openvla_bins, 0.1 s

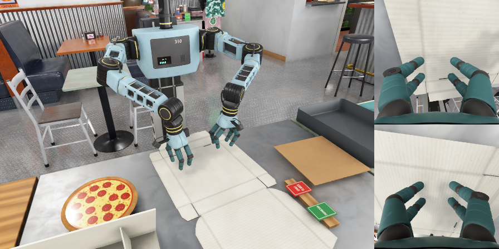R -25 139 926, 14 86 49, -52 -36 77, 46, tips 19 -31 131, 19 31 131, -19 31 131, -19 -31 131. L 148 73 1008, -12 87 47, -90 10 -42, 48, tips 19 33 131, 19 -31 131, -19 -32 131, -19 32 131. Base. Camera 622, -5 -87 -50

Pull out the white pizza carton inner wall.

123 125 129 127 121 116 104 128 128 128 128 128 128 128 127 128 128 128 128 130 119 135 126 119 139 115 128 130 128 128 124 128 128 125 128 128 131 128 128 128 128
